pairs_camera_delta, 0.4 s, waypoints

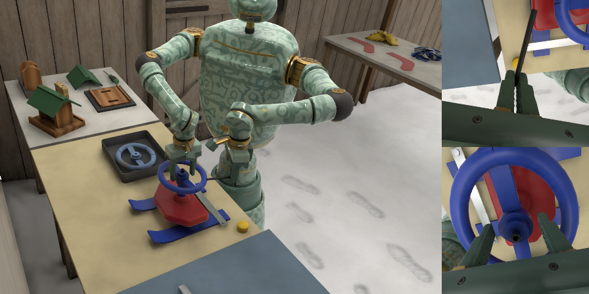R -129 92 1320, -8 83 55, -85 23 -48, 62. L 38 92 1202, -9 83 55, -19 -55 81, 5. Base. Camera 1788, 8 -83 -55

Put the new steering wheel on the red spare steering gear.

R: position x=+4 y=-54 z=-36 rotation rx=-3.4 ry=+9.4 rz=+0.0 grip=-32 | L: position x=-1 y=-1 z=+0 rotation rx=+0.1 ry=-0.4 rz=-0.3 grip=-5 | base forward=+0 left=+0 turn_left=+0.0
